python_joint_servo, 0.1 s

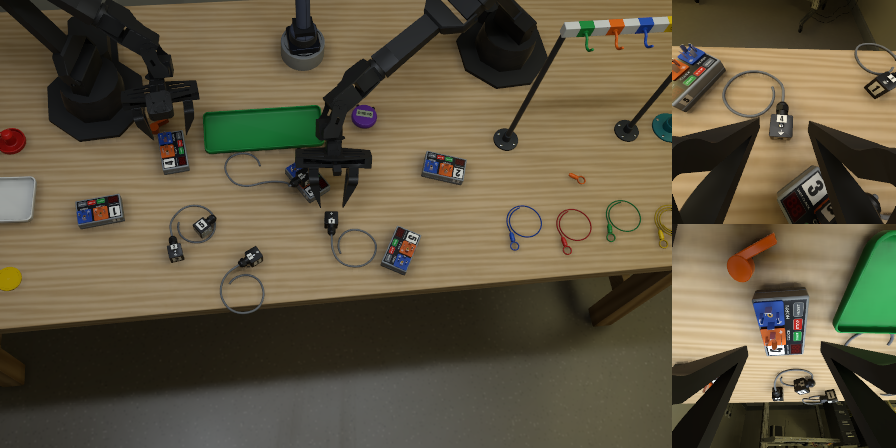R joints 67 -28 152 -31 49 84, 209 -318 70, 43 2 -90, -4 100 0, 66. L joints 64 38 73 -42 51 -103, 414 -13 68, 64 -11 -76, -15 -99 1, 44. Camera 1023 -213 1412, -38 14 -92, 19 98 7
right.servo_j([1.171, -0.493, 2.649, -0.534, 0.860, 1.461])
right.gripper.move(0.066)
left.servo_j([1.118, 0.662, 1.268, -0.740, 0.899, -1.790])
left.gripper.move(0.044)

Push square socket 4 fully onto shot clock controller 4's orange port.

right.servo_j([1.166, -0.481, 2.655, -0.544, 0.838, 1.470])
left.servo_j([1.118, 0.667, 1.268, -0.744, 0.890, -1.790])
